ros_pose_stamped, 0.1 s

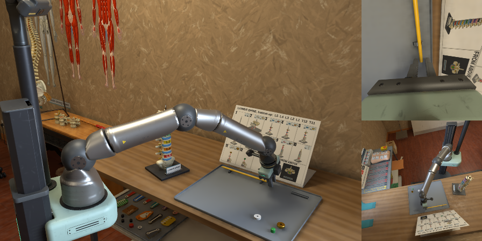R 792 -185 28, 40 14 -91, 85 31 42, 19. Base. Camera -198 -1058 754, 49 81 -33, 85 -52 -1
pose: {position: {x: 0.7921, y: -0.1855, z: 0.0283}, orientation: {x: 0.559, y: 0.800, z: 0.178, w: 0.125}}
gripper: {position: 0.0188}
base: {forward: 0.0000, left: 0.0000, turn_left: 0.000}

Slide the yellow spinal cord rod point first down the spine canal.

pose: {position: {x: 0.7924, y: -0.1852, z: 0.0259}, orientation: {x: 0.559, y: 0.800, z: 0.178, w: 0.125}}
base: {forward: 0.0001, left: -0.0001, turn_left: 0.000}
